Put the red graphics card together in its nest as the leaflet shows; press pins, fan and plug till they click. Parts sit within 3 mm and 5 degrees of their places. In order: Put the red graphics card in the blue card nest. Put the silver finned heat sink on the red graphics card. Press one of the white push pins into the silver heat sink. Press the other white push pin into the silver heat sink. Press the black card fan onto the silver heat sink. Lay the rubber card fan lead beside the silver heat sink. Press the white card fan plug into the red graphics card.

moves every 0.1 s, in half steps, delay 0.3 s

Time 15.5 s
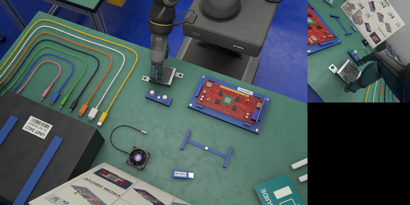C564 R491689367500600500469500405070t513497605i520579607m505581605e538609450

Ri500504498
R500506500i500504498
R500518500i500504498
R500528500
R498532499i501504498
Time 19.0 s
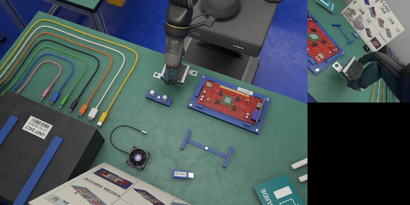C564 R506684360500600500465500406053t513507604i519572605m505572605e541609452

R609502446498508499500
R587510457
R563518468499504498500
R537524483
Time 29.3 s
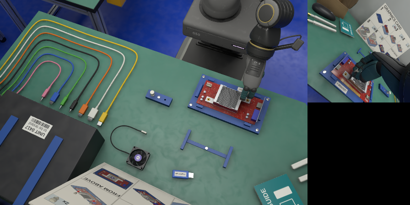C564 R551685344500600500459500409003t513531604i520546605m505548605e544609440

R498502501i499495498
hold
hold
hold
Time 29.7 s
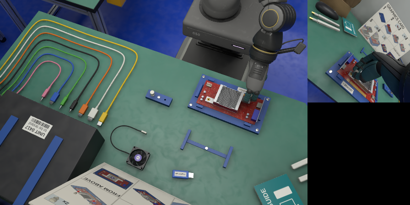C564 R552688344500600500459501409004t513531604i520546605m505548605e544609439

hold
R496498499
Rt500511497i499494498
Rt500511496
R498500501t501512496
hold
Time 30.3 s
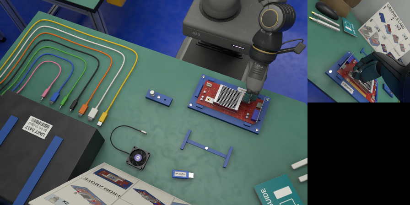C564 R552688344500600501459501409004t513531604i520546605m505548605e544609439

Rm500493497
Rt501513495i498494497
R498500501499500502500
R500502500499500504500
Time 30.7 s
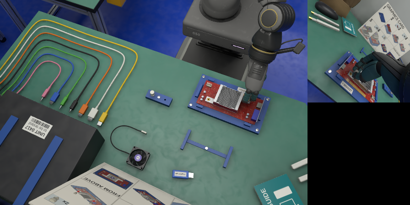C564 R551688344500600500459501409004t512531604i520546605m505548605e544609439

R500502500500500506500t502513495
R499504498500500506500t502514495m499492496
R499502498500500506500i498493498
R502504499499500504500
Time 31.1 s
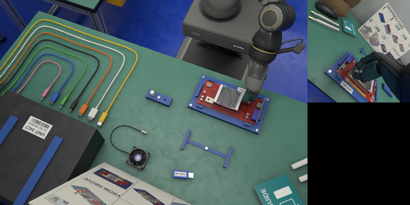C564 R551688344499600500459499409004t512531604i520546605m506549605e544609439

R500504500499498504500
R500508500
R498510501
R500512500
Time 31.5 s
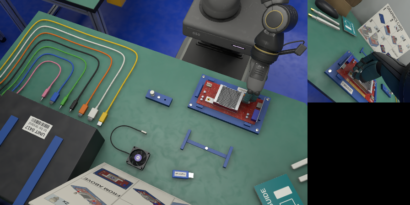C564 R552689344495600500459498409003t512531604i520546605m505548605e545609438

R498512501
R498516501
R496518501
R496518501
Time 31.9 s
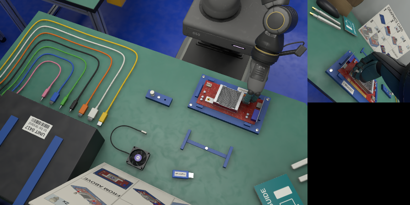C564 R552690344494600499460497409003t512531604i519546605m505548605e545610437

R496516501
hold
hold
hold
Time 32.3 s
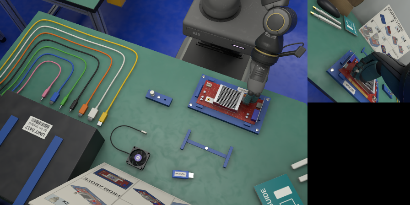C564 R552691344494600499460497409003t512531604i519546605m505548604e544610437

R498506501t501507498i499496499m500496499
R498502501500500500500t500499500i500499500m500499500
R498500501i500501500m500501500
Rt500499500i500502500m500502500
R498500501t500498500i500503500m500502500
R498496501t500497500i500503500m500503500
R496482499t500494500i500509500m500507500
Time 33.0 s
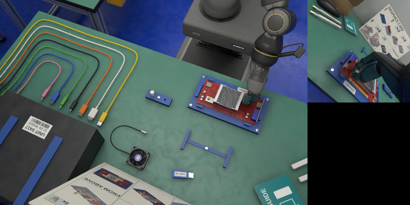C564 R552691344494600499460497409007t512529604i520547606m505550605e545610437

R487468500i500509499m500508500
R459466504t501496500i500506499m500504500
R429472507499500498500i500502500
R396482509501500498500m500499500
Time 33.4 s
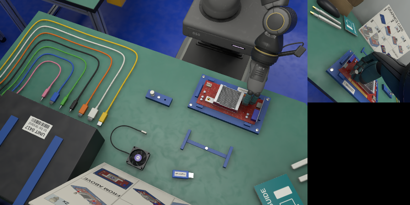C564 R551689344494600499460497409018t512524604i520555605m505556605e545609439

R378490510501500496500
R366498512i500499500
R362500513
R360500513499500498500
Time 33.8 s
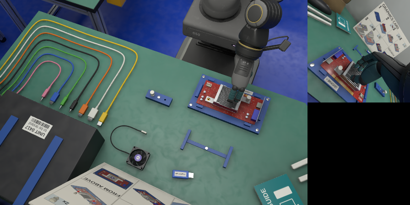C564 R536685345495600499460498408021t513523604i520557605m505557605e544609443

R360498513501500498500
R359498511501500496500
R362500513
R372504512499500498500
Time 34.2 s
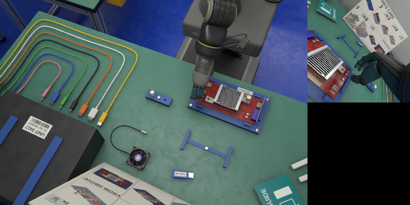C564 R512685348498600500459499409021t513523604i520556605m505557605e541609443

R390508510
R425512506500500500500
R457516505
hold
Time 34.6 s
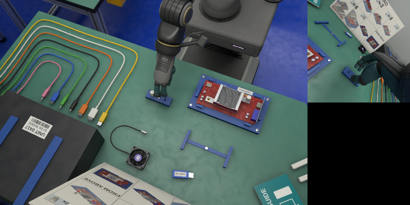C564 R490686350500600500459500409021t513523604i520556605m505557605e537610437

R494506500
hold
hold
R500500500
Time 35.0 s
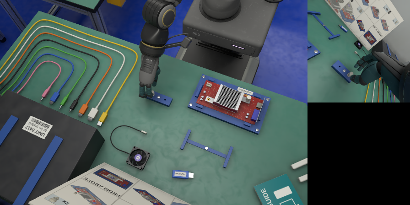C564 R484688351499600500459500409021t513523604i520556605m505557605e535611434

hold
hold
R502500499
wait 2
R500500500
hold
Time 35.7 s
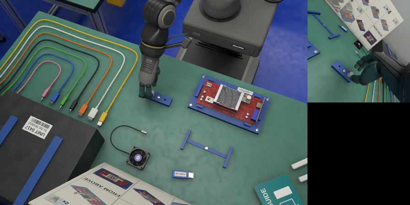C564 R484688350499600500459499409021t513523604i520556605m505557605e535611434

hold
R498510501501500498500
R499518502
R499522502
R498520501500502500500
R498518501
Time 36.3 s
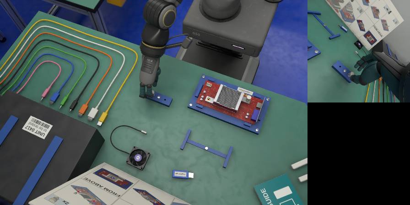C564 R485689351500600500459500409021t513523604i520556605m505557605e534611434

R499514498
R500510500
hold
hold
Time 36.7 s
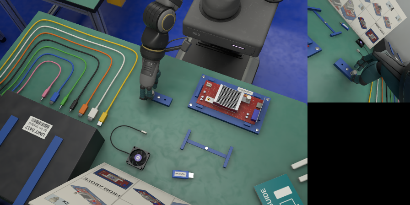C564 R484692351500600500458500409021t513523604i520556605m505557605e534611433

Rt500502500i500497500m500498500
Rt500504500i500495500m500496500
Rt500504500
Rt500504500i500495500m500496500
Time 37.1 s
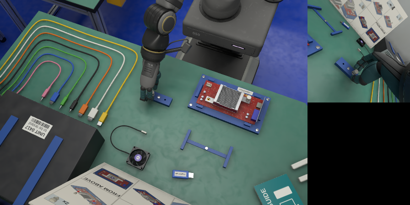C564 R485693351500600500458500409021t513523604i520556605m505557605e534611432

Rt500504500i500495500m500496500
Rt500504500i500495500m500496500
Rt500504500i500495500m500496500
Rt500499500i500498500m500496500
